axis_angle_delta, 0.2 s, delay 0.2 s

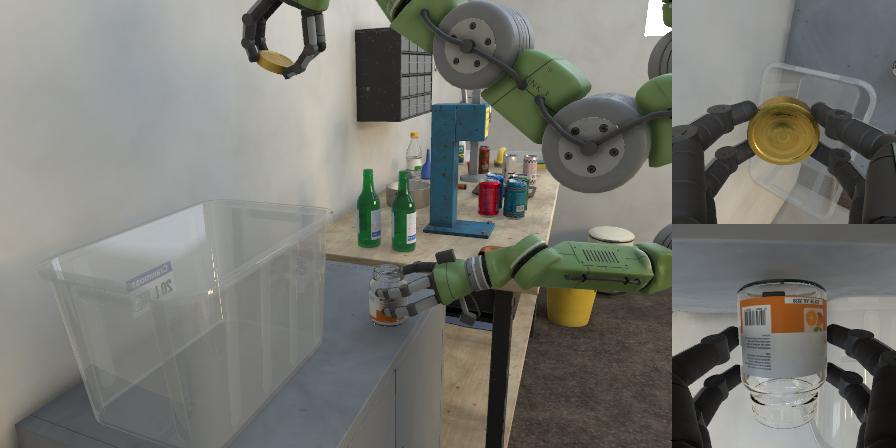R 539 -28 70, 94 9 -33, -9 100 0, 64, tips 19 -40 146, 18 40 146, -18 39 146, -18 -42 146. L 690 80 489, 46 -9 -88, -88 -17 -45, 42, tips 19 28 146, 18 -30 146, -18 -30 146, -18 29 146. Camera 254 797 469, 41 -86 -29, -91 -42 -4

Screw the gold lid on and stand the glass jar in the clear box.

right position: 0.3 -1.4 -1.3; rotation: 0.12 -0.09 -0.99 1.6; gripper: 5.0; thumb: 0.0 0.7 -0.1; index: 0.0 -1.2 -0.1; middle: 0.0 -1.2 -0.2; ring: 0.0 1.2 -0.1
left gripper: 2.7; thumb: -0.2 -2.4 -0.8; index: 0.6 3.5 -1.4; middle: 0.6 3.6 -1.5; ring: 0.6 -3.4 -1.3
